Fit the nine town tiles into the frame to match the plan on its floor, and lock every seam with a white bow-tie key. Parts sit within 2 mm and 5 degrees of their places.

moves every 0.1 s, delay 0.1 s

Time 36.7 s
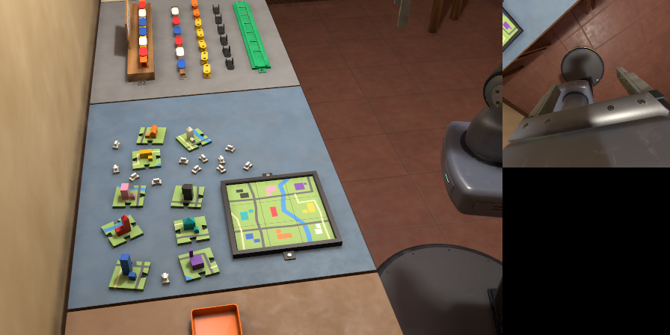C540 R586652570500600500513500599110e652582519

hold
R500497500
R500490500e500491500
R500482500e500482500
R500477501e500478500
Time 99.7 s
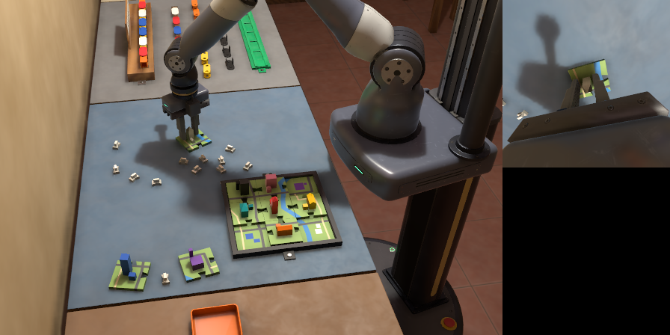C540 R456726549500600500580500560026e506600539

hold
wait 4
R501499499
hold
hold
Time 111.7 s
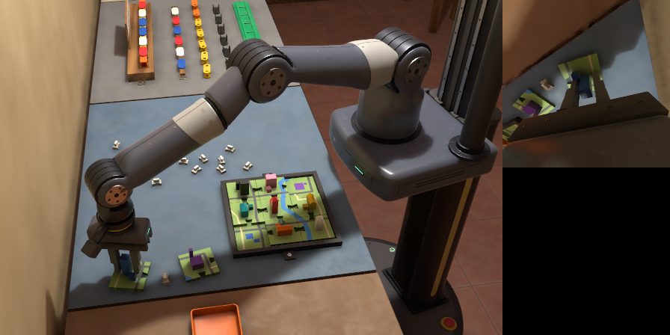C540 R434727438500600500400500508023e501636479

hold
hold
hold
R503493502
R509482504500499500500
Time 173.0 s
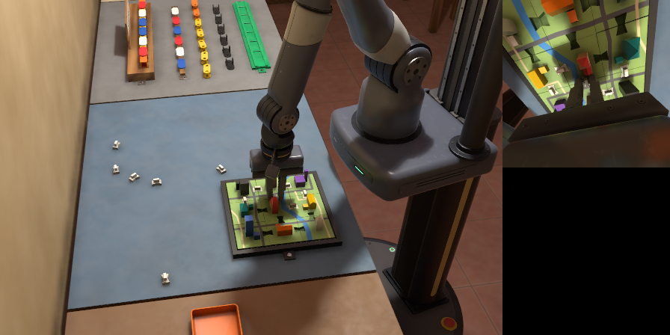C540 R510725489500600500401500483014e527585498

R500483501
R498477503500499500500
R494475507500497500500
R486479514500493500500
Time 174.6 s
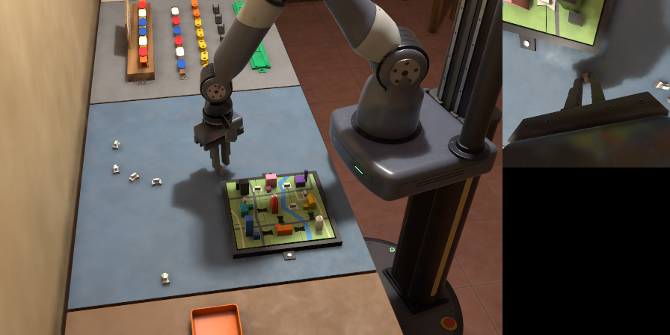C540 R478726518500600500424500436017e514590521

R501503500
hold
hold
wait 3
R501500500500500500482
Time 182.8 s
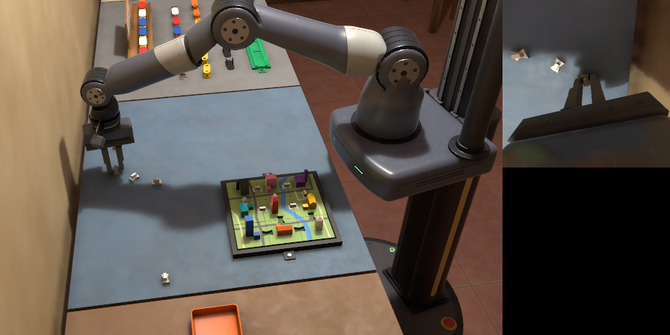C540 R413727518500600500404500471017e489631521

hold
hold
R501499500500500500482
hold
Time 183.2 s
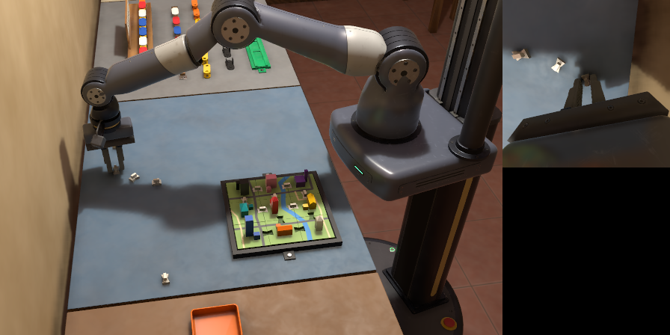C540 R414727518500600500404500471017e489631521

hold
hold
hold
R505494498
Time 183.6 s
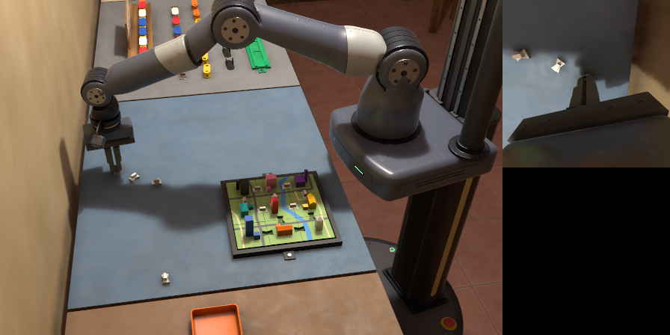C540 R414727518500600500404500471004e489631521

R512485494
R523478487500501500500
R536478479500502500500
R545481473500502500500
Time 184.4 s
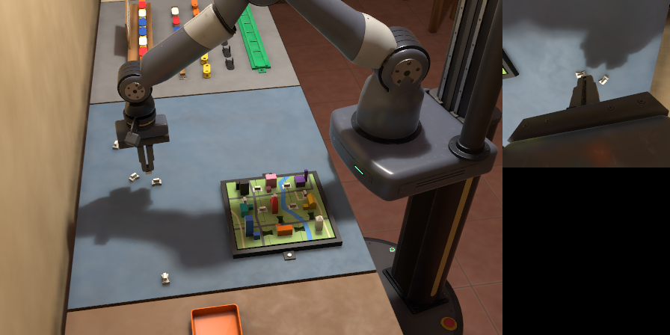C540 R439715503499600500403500475004e504603513

R553492470500503500500
R551494470499503500500
R550495471499502499500
R552496470500502499500
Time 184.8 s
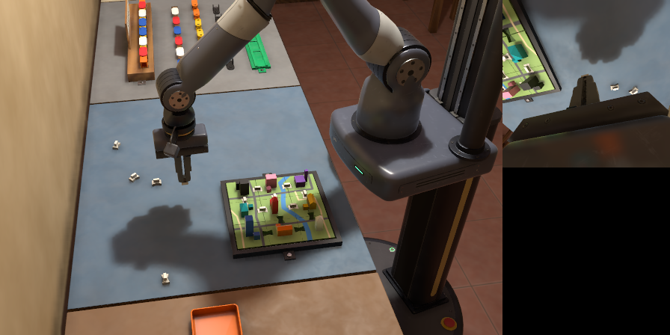C540 R462712489499600500402499478004e516591506

R551497470500502499500
R549499471500502499500
R546501473500502500500
R537505479499502500500
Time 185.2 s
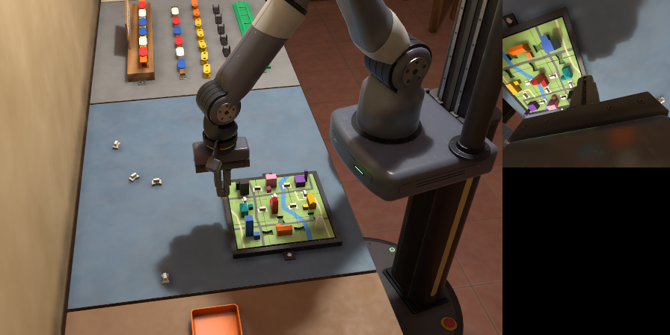C540 R481711478500600500402500481004e528584499

R524508487
R511512494
R504516498
R501518500
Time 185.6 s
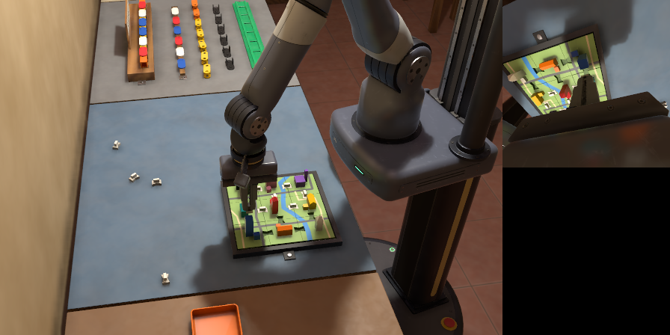C540 R495714470500600500401500483004e532584494

R500518501
R500513501
hold
R500500501
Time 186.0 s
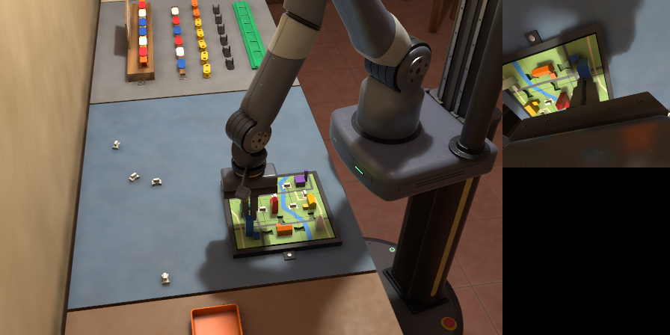C540 R496722469500600500401500483004e527588491

hold
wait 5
R500500501
R501501501
R501503501
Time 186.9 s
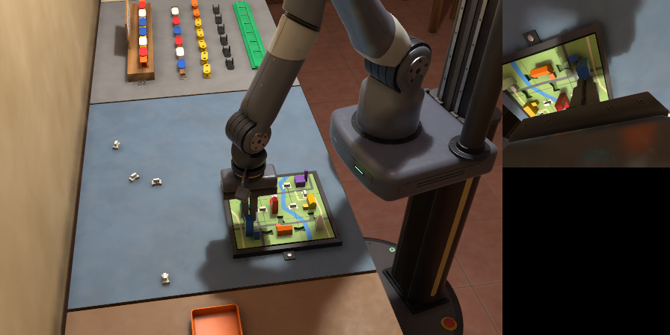C540 R496722469500600500401500483004e527588491

R500505501
R500505501
R500504501500501500500
R501503501
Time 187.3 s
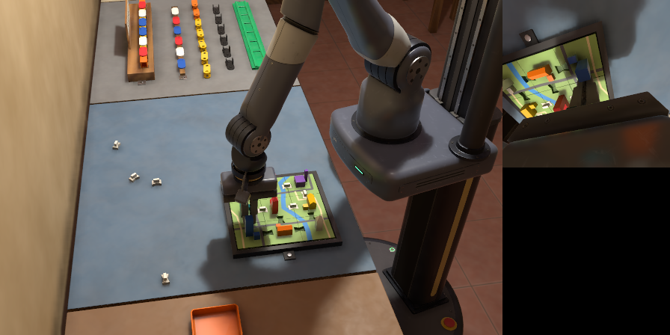C540 R496725469500600500401500483004e526589490

hold
hold
R500500500500500500510
hold
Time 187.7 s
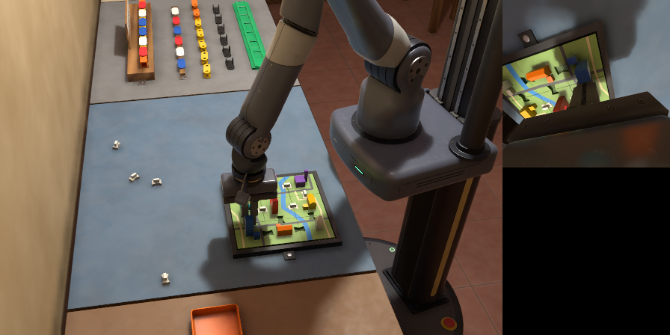C540 R496725469500600500401500484004e525590490

hold
hold
R501499501
R501492501
R500480501
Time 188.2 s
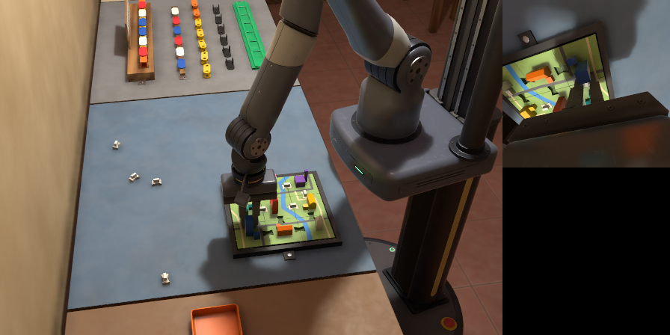C540 R496725469500600500401500484014e525590490

R500472501
R499469500
R492471493500499500500
R482476485500499500503
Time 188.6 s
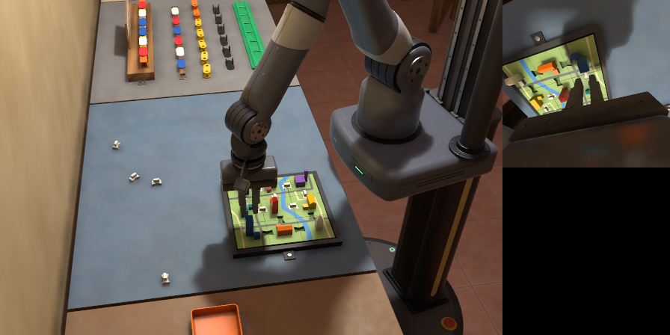C540 R495715469500600500401500484014e531584494

R473484477500499500500
R466491471500498500500
R462497468
R460501467500498500500
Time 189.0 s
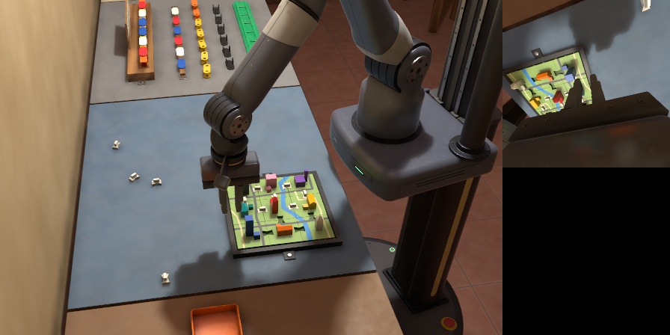C540 R484707460500600500402500482017e530585492

R461506468
R461510468499498500500
R463515469
R465520471500499501500
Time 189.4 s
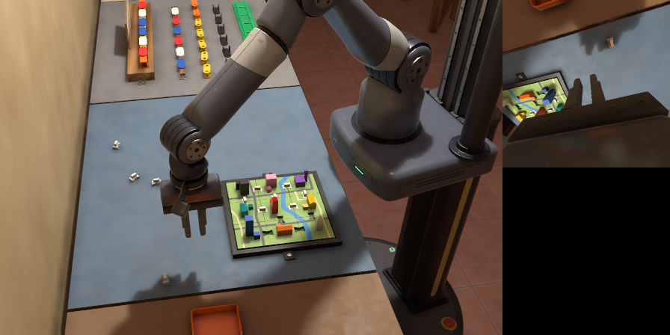C540 R467710445501600500402501479017e520598484

R472527477500499501500
R482533485
R491529493
R497520498
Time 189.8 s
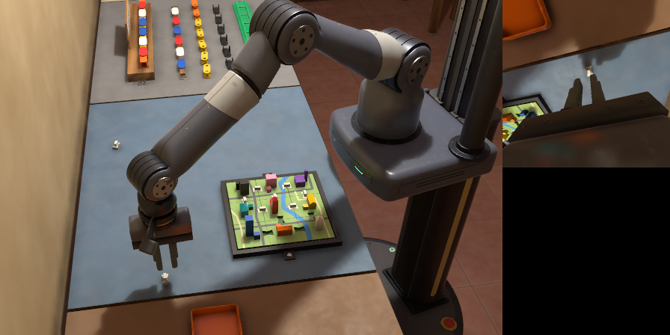C540 R455721434501600501402501478017e511616476

R500509500
R501503501
hold
hold
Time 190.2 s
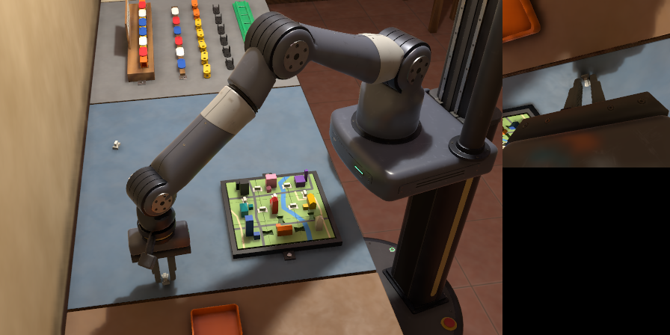C540 R454727433500600500402500478017e510621475

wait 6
R500499502
hold
hold
R500499501500499500482
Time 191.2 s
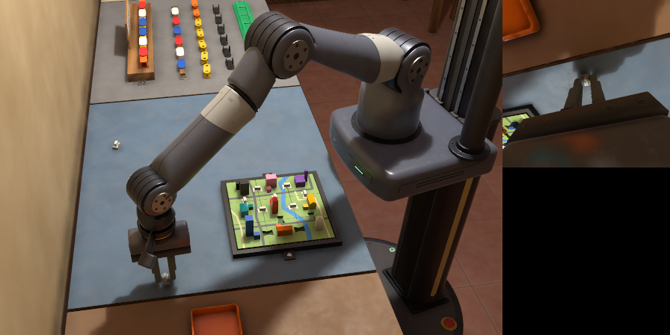C540 R454727433500600500402500478017e510621475

hold
R501499501
hold
hold
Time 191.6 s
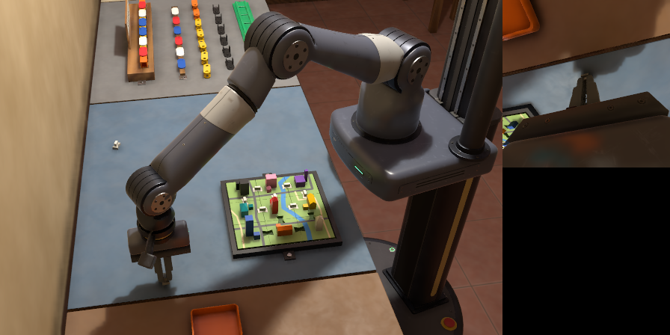C540 R454727433500600500403500477005e510621475

R504495503
R509490507
R519485513500501500500
R530481520
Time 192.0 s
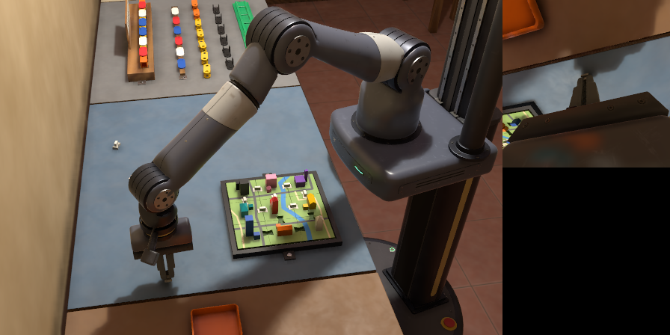C540 R455725435500600500403500477004e511618476

R538479525500501500500
R542478528500502500500
R543479528
R544479529500501499500
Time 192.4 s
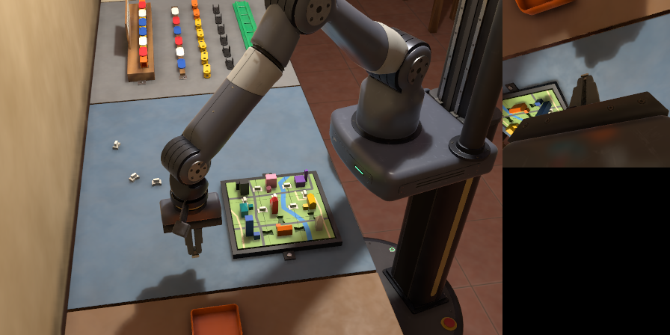C540 R470717445499600500402499479004e520600482

R543482529500501499500
R543484529500502499500
R542489528
R543494528
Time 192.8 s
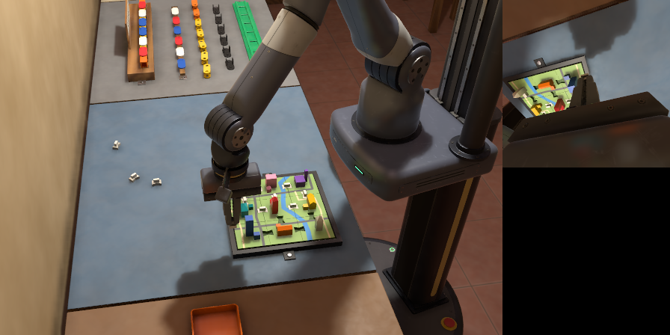C540 R489709457500600499402500481004e532585490

R542501527501501500500
R539510526
R531518521500501500500
R519523513
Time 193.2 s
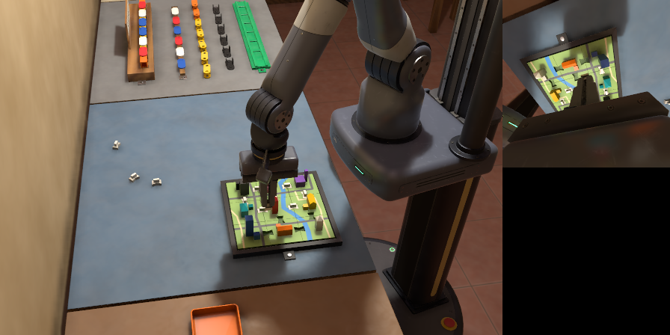C540 R507710469500600500402500483004e540578496

R510525507
R504524503
R501516501
R500507501
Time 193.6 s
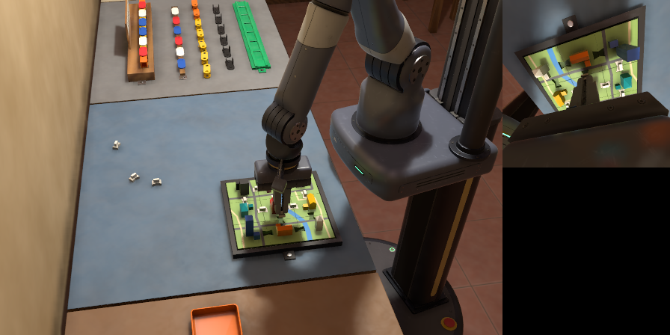C540 R513720472500600500401500483004e536582491

hold
R500499501
hold
hold
hold
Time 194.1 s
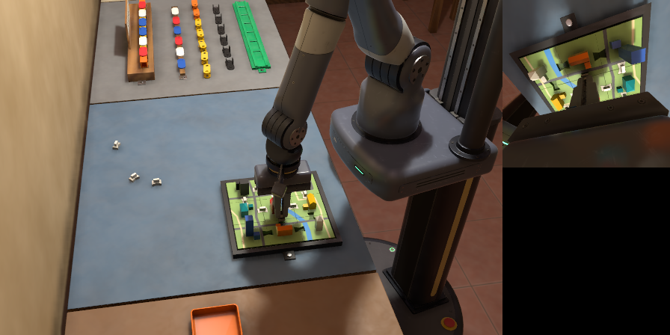C540 R513722472500600500401500483004e534584490

hold
R500501501
R500503501
R500504501
R500505501
R500505501
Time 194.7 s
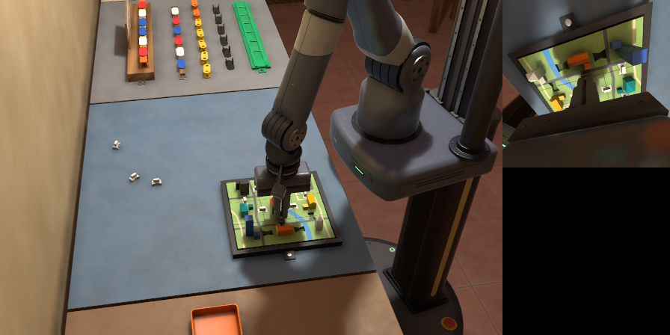C540 R513723472500600500401500483004e534585490

R500504501
hold
hold
R500500500500500500510
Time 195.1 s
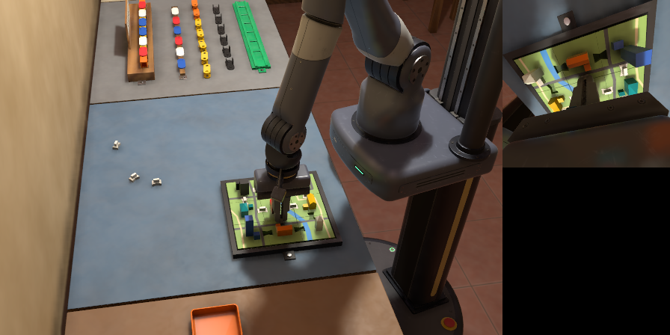C540 R513725473500600500401500483004e532586489

hold
R501500501
hold
hold
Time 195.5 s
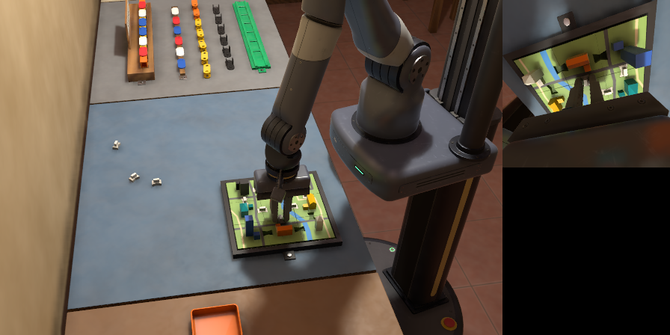C540 R513725472500600500401500483014e532586488

R500493501
R500484501
R500476501
R500473501
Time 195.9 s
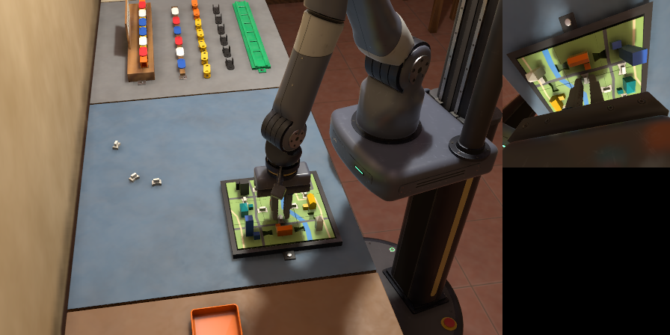C540 R513722472500600500401500483014e534584490

R496474504500501500500
R490476508
R478480516500502500500
R465486525500503500503
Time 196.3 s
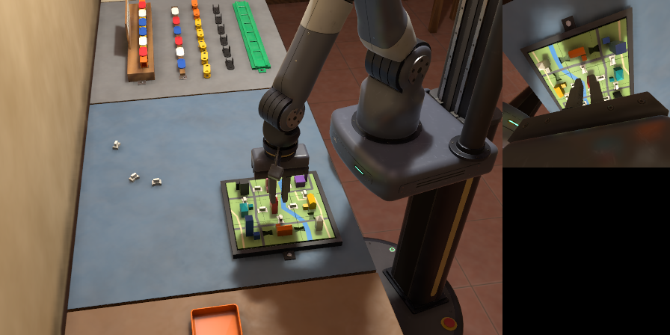C540 R511711474500600500401500484014e541577498

R456491531500504500500
R452494534500505500500
R449496535500505500500
R450497535500504500500
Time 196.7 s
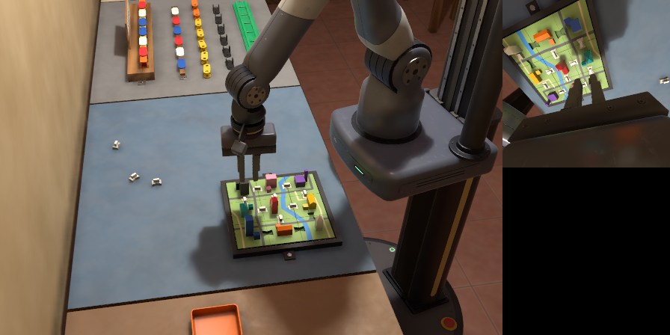C540 R493706486500600500400500490017e535577506

R450499536501504500500
R450500536501505501500
R450500535500505501500
R450501535500504501500
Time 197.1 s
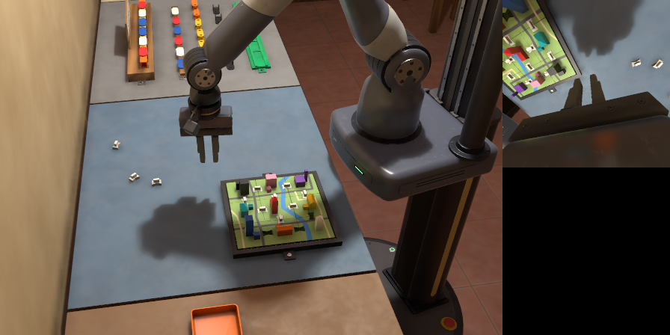C540 R470705501501600500400501497017e524583514

R451502535501504501500
R450503535501505500500
R451504534500505500500
R451505534500504501500
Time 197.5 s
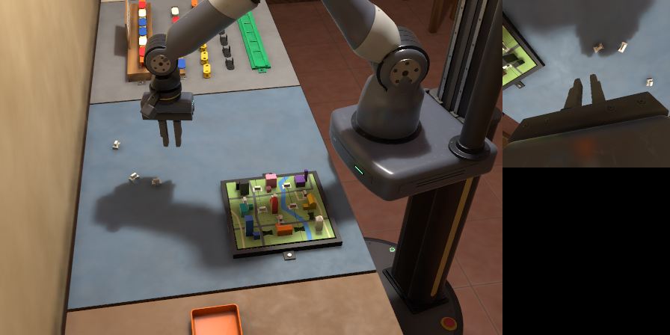C540 R448706517501600500400501504017e512593521

R451507535500504501500
R451511535500505501500
R453515533500505501500
R456520530500504501500
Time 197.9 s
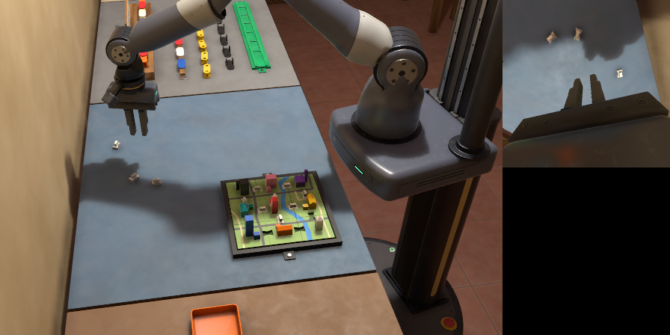C540 R426710532501600500401501511017e499609529

R465527524500503501500
R478533515
R489529508501501501500
R496520502
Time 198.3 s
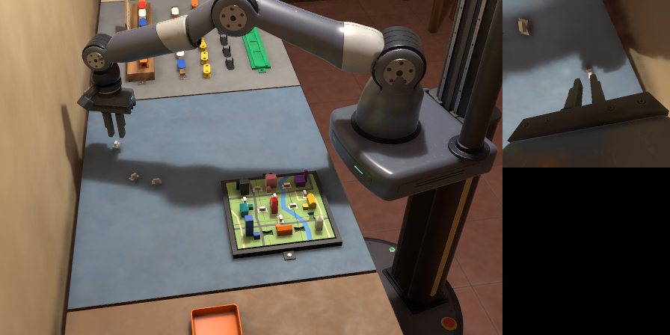C540 R410722542501600499401501516017e489633534

R499510500
hold
hold
hold
